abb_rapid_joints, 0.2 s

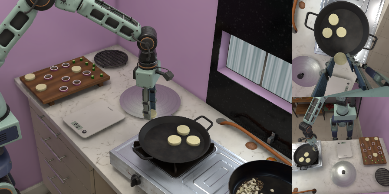R joints 23 35 -12 87 7 56 19, 510 -298 212, 4 -4 -100, -82 -57 -1, 47. Torso joints 445. Base. Camera -231 -1235 1101, 50 65 -57, 80 -60 2
MoveAbsJ [23.3,35.4,-11.7,86.6,7.0,55.7,18.9], vmax, fine, tool0;
g_MoveTo 47.3;
Set_torso [444.5];
Set_base [0.0,0.0,0.0];

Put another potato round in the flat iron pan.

MoveAbsJ [26.9,40.7,-13.1,77.4,8.7,59.4,20.5], vmax, fine, tool0;
g_MoveTo 47.1;
Set_base [-0.1,0.1,0.0];
